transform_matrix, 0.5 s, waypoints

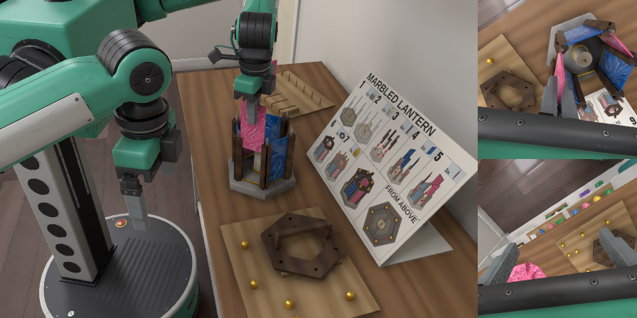R 400 -418 322, 0 0 -100, 0 100 0, 110. L 492 -43 232, 0 0 -100, 27 96 0, 2. Base. Camera 599 -825 740, -14 77 -63, 98 18 1
right matrix: -1.000 -0.001 -0.002 0.400 -0.001 1.000 0.002 -0.418 0.002 0.002 -1.000 0.322; gripper: 0.110
left matrix: -0.962 0.272 -0.003 0.492 0.272 0.962 0.005 -0.043 0.004 0.004 -1.000 0.232; gripper: 0.002
base: 0.000 0.000 0.000

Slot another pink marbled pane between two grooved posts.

right matrix: -1.000 -0.001 -0.001 0.400 -0.001 1.000 0.001 -0.418 0.001 0.001 -1.000 0.322
left matrix: -0.962 0.272 0.001 0.492 0.272 0.962 0.000 -0.044 -0.001 0.000 -1.000 0.148; gripper: 0.000
